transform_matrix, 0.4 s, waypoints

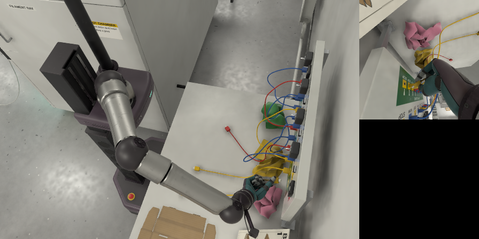R 703 -142 203, 71 71 -5, -33 26 -91, 0, tips 1 37 122, 18 50 123, 7 45 63, -10 43 56, -22 41 51. Base. Camera 635 -531 1276, -27 45 -85, 94 30 -14
matrix: 0.626 -0.333 0.705 0.703 -0.656 0.263 0.707 -0.142 -0.421 -0.906 -0.054 0.203; gripper: 0.000; thumb: 0.001 0.037 0.122; index: 0.018 0.050 0.123; middle: 0.007 0.045 0.063; ring: -0.010 0.043 0.056; little: -0.022 0.041 0.051
base: 0.000 0.000 0.000

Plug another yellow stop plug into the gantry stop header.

matrix: 0.626 -0.333 0.705 0.703 -0.656 0.262 0.707 -0.142 -0.421 -0.906 -0.054 0.203; thumb: 0.016 0.055 0.117; index: 0.020 0.036 0.117; little: -0.021 0.041 0.052
